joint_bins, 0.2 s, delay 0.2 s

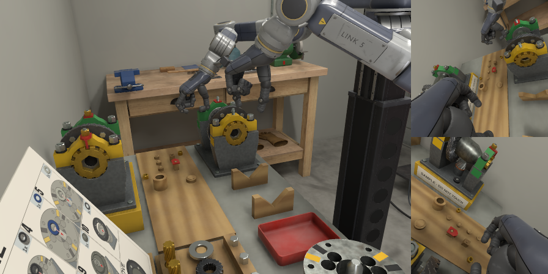R joints 51 84 -95 115 49 -69 71, 483 -148 164, 1 6 -100, 100 3 1, 21, tips 17 22 107, 17 72 108, 6 44 74, -10 40 66, -21 39 59. L joints 63 80 -61 104 99 -85 -20, 439 201 290, 0 0 -100, -50 87 0, 27, tips 15 -17 124, 15 -76 125, 6 -43 74, -10 -40 66, -22 -39 60. Torso joints 636. Base. Camera 720 835 505, -25 -89 -39, -96 29 -5

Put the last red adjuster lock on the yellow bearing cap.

106 118 119 97 117 139 132 56 128 128 128 128 128 128 128 128 128 128 128 128 128 128 128 128 128 128 128 128 128 128 72 128 128 128 128 128 128 128 128 128 128 128 128 128 128 128 128 128 128 128
